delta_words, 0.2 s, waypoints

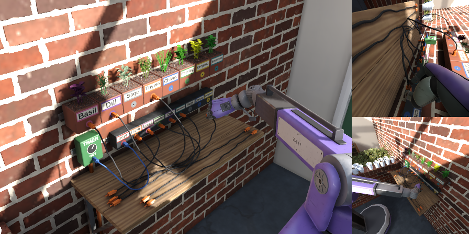R 156 784 1277, -36 65 67, -87 2 -48, 0, tips 14 40 121, 17 62 122, 7 33 70, -8 29 64, -17 31 56. Base. Camera 878, 0 53 85, 100 0 0

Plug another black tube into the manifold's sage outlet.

R left 33 down 4 away 26 tipnear 1 ccw 11t506529484i504471488m500500501r500501499l500500501 B500500500
